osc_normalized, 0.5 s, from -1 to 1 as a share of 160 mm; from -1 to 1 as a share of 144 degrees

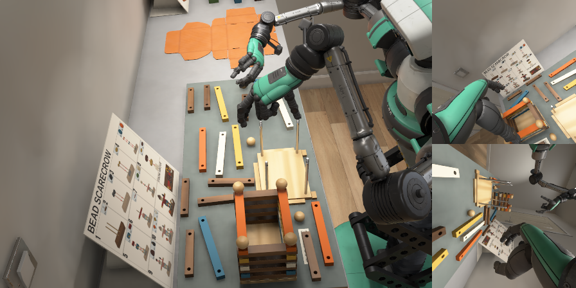R 534 -274 1027, 79 33 -51, -32 94 11, 43, tips 15 18 124, 24 76 125, 6 76 125, -10 40 66, -21 39 59. L 476 192 1237, 0 0 -100, -100 0 0, 96, tips 15 12 123, 23 -106 124, 6 -106 125, -10 -40 66, -21 -39 60. Base. Camera 553 983 1886, 5 -74 -67, -100 2 -10

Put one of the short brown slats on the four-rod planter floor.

[0.083, -0.065, -0.151, 0.186, 0.116, -0.264, 0.10, 0.000, 0.000, 0.000, 0.000, 0.000, 0.000, 0.000, 0.000, 0.000, 0.000, 0.000, 0.000, 0.000, 0.000, 0.000, 0.000, 0.000, 0.000, 0.000, 0.000, 0.000, -1.00, 0.000, 0.000, 0.000, 0.000, 0.000, 0.000, 0.000, 0.000, 0.000, 0.000, 0.000, 0.000, 0.000, 0.000, 0.000, 0.000, 0.000, 0.000]
